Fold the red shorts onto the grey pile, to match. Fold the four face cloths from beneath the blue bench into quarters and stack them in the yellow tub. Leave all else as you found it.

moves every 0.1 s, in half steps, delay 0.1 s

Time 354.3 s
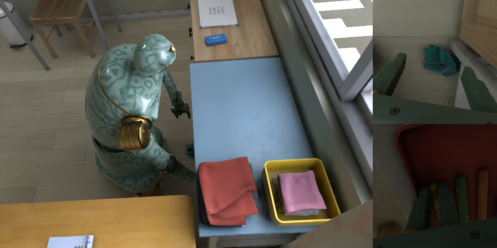C557 R523885362516597485599484504012e465778379 L476856502515599499598485484076e439758551

R498488501
R499484503
R498484501501498497500
R497480503504498494500
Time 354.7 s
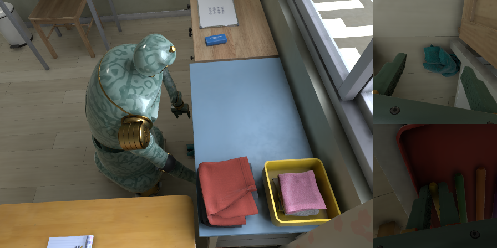C557 R523883363517597485599484504012e463779381 L476856502515599499598485484076e439758551

R496476506505500490500
R496472508506500487500
R498474505506498487500
R499482504503498490500
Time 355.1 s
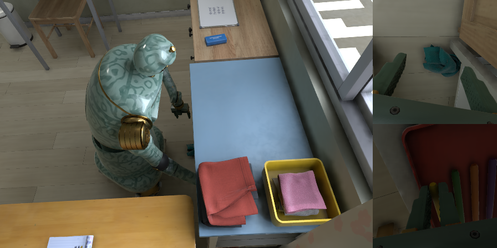C557 R522878363524597489597477504012e455780384 L476856502515599499598485484076e439758551

hold
hold
hold
Re497502491
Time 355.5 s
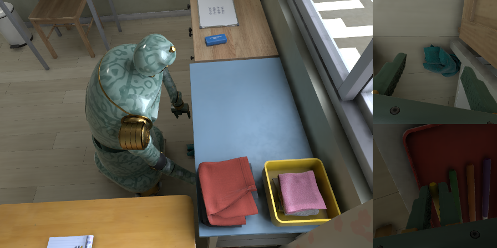C557 R522876364526596489596474504012e451781385 L476856502515599499598485484076e439758551

Re493502481
R497500499e491502475
R487498500e481502483
R467494503497500497500e458504500
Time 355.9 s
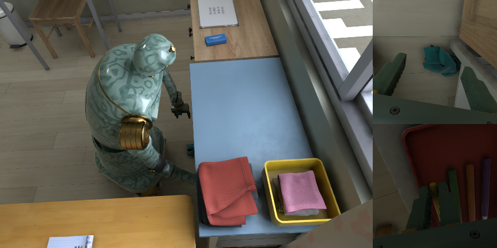C557 R522876364527596489596474504012e450781382 L476856502515599499598485484076e439758551

R453488504494500496500
R447488506494502494500
R447488506494502494500
R445490506494500494500
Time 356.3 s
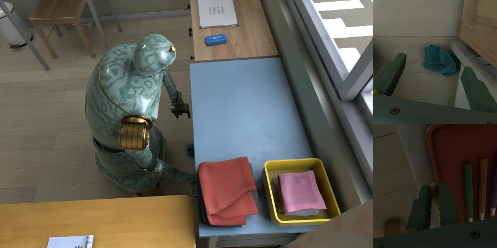C557 R512874365529595486596471505012e439781384 L476856502515599499598485484076e439758551

R448490503495494498500e442492497
R455492503497482503500e450494477
R460492501498472507500e458496466
R462494501499466509500
